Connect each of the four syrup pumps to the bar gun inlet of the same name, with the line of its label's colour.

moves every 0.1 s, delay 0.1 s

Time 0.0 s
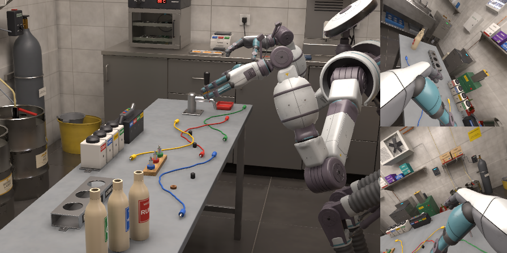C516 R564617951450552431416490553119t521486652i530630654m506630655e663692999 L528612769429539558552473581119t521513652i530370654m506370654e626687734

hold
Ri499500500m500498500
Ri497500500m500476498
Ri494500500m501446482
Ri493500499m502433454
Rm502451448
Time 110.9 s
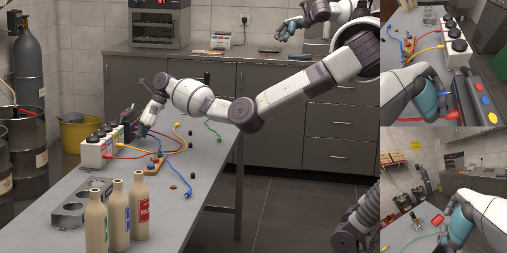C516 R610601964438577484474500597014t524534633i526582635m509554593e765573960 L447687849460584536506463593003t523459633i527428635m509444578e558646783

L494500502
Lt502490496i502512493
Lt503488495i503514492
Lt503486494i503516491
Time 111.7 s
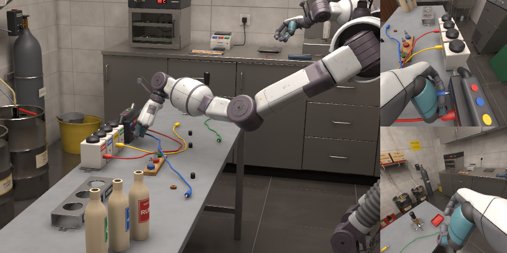C516 R610601964438577483474500597014t524534633i526582635m509554593e765573960 L446687849459584536506463593002t522459632i528429635m509444578e558645784

Lt504481491
L501500500
L505500499
L506501498t504482491i503518488
Lt504486494i502515491m500500499
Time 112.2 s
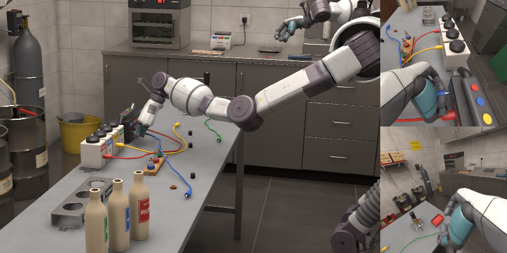C516 R610601964438577483474500597014t524534633i526582635m509554593e765573960 L447687849459584536506463593002t522459633i528429635m509444578e558646782

Lt503490496i502511493m500500498
Lt502493497i502509494m500500499
hold
Li501509495m500500501
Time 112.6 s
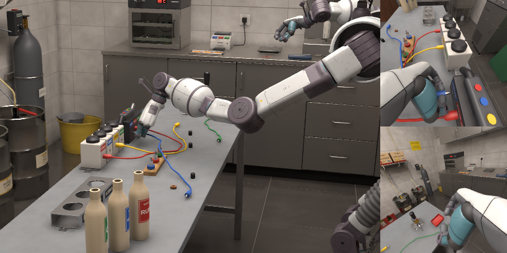C516 R610601964438577483474500597014t524534633i526582635m509554593e765573960 L448687849459584536506463593003t522460633i528429635m509444577e558646782

hold
hold
L500498501
L500496501
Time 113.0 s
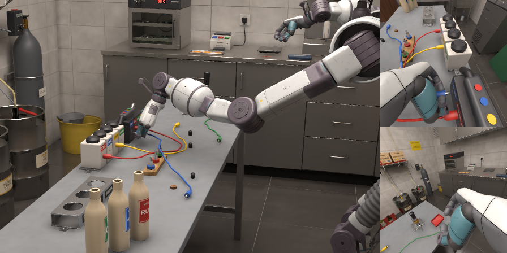C516 R610601964438577483474500597014t524534633i526582635m509554593e765573960 L448687849459584536506463593003t522460632i527429635m509444577e558646782

hold
L500499500
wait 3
L497499501
L494499501
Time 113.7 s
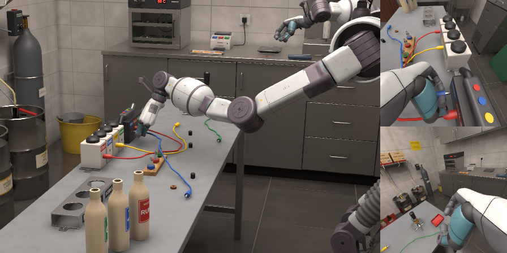C516 R610601964438577483474500597014t524534633i526582635m509554593e765573960 L447686849459584536506463593003t522460632i527429635m509444577e558645783

L493499501
L494501501
L496500501
Lt503491497i502510494m500501501
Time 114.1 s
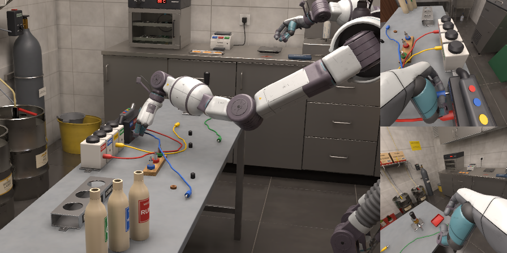C516 R610601964438577483474500597014t524534633i526582635m509554593e765573960 L445686849460584536506463593003t522460632i527429635m509444577e557644785

Lt503489496i503512493
Lt503487495i503514491
Lt504482492i503518488
L496499501500501500500t505476488i503523484
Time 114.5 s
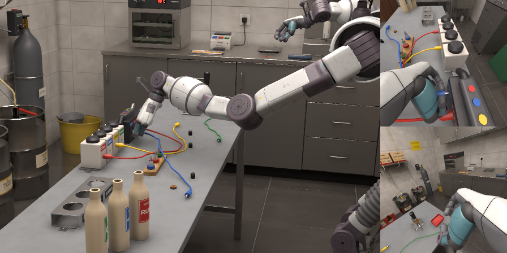C516 R610601964438577483474500597014t524534633i526582635m509554593e765573960 L445686849460584536506463593002t522460632i529429635m509444578e557644785

L494499502t505474487i503524483
L492499503500500500500i505526482
L490500503500498499500t506474487
L490500503500497500500
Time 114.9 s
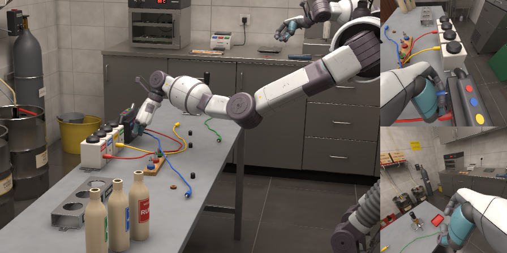C516 R610601964438577484474500597014t524534633i526582635m509554593e765573960 L444686850460584536506463593001t521458632i527428635m509444578e556641787

L490500503500497500500
L491500503t508474486i505526483
hold
L492500502
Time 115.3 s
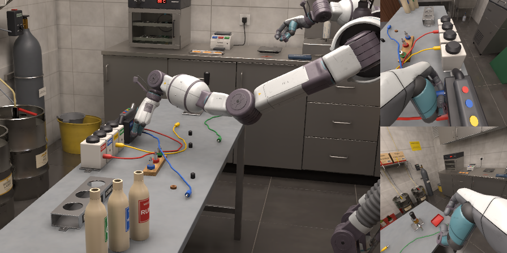C516 R611601964438577484474500597014t524534633i526582635m509554593e765573960 L443686850459584535502463593001t519458632i527428635m509444578e556640789

hold
hold
L494500501
L497500501
L499500500
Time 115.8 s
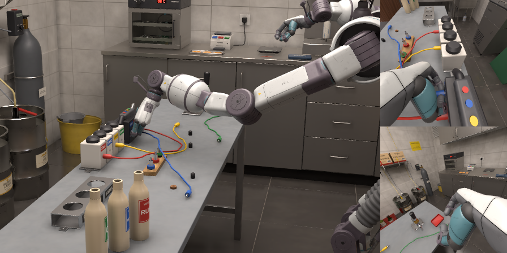C516 R610601964438577484474500597014t524534633i526582635m509554593e765573960 L443686850459584535502463593001t520457632i527428636m509444578e556640789

L501500500
L502500500
hold
Lt507477487i504523485m500499499
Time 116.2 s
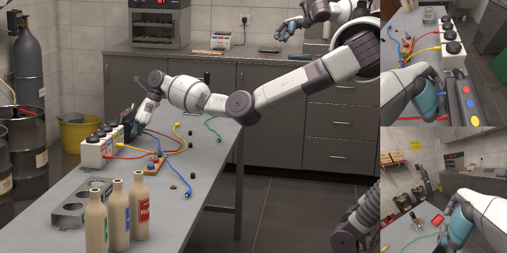C516 R610601964438577483474500597014t524534633i526582635m509554593e765573960 L443686850459584535503463593001t521458633i528428636m509444578e556641788

Lt506479488i503521486
Lt506476486i504524484
Lt507474484i505526482m500500501
Lt505481490i503519488
Lt502493497i501507497m500501500
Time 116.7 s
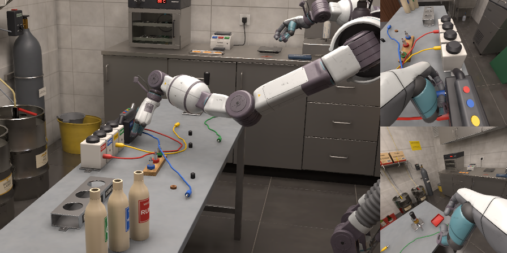C516 R610601964438577483474500597014t524534633i526582635m509554593e765573960 L443686850459584535503463593001t521458633i528428636m509444578e556641788

Lt501500500i501500500m500500499
Lt500501500i501499500
Lt500501500
Lt500501500i500499500
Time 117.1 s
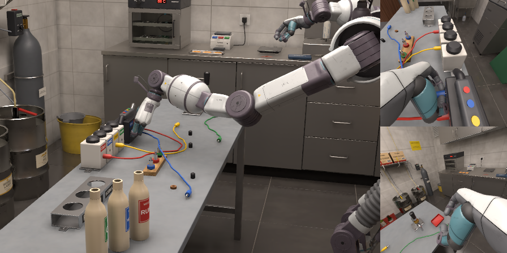C516 R610601964438577483474500597014t524534633i526582635m509554593e765573960 L443686850459584535503463593004t521460633i528426636m509444577e556641788

Lt500503500i500498500
Lt501506500i499493499m500501504
Lt503506500i499493499m500501507
Lt503502500i499495499m500499509
Lt502499500i499499500m500500507
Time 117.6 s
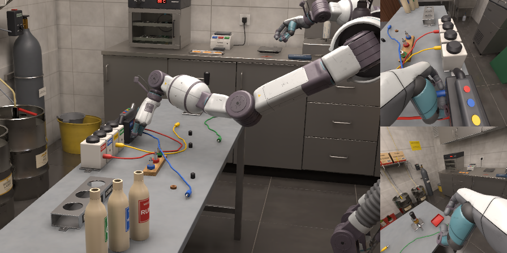C516 R610601964438577483474500597014t524534633i526582635m509554593e765573960 L443686850459584535503463593013t523465633i527420635m509445582e556641788

L503500499i499501500m500500507
L506501498m500501505
L508502498m500501504e501506491
L508501498m500501503
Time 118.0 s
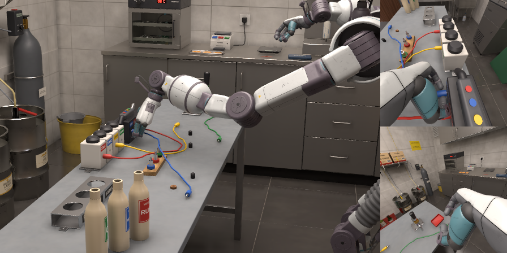C516 R610601964438577483474500597014t524534633i526582635m509554593e765573960 L445686850459584535503463593011t524464633i526420635m509445591e557643786

hold
L501500499
hold
hold
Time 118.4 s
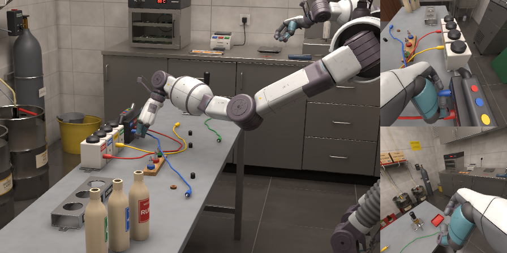C516 R610601964438577483474500597014t524534633i526582635m509554593e765573960 L447686849459584535503463593010t524464633i526420635m509446593e557644784

Lt500498500i500503500
Lt500496500i500505500
hold
Lt500497500i500505500
Lt500503500i500505500
